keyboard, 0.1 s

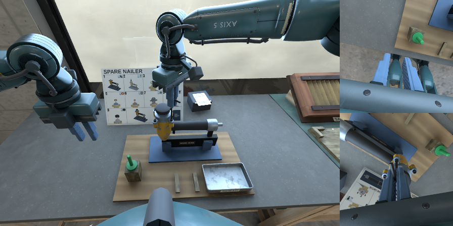R 7 282 359, 0 100 -1, -65 -1 -76, 4. L -218 302 243, 1 100 1, 100 -1 6, 24. Base. Head -3 42. Camera 592, 0 67 74, 100 0 0

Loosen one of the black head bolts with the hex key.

R> a1 q13 x4
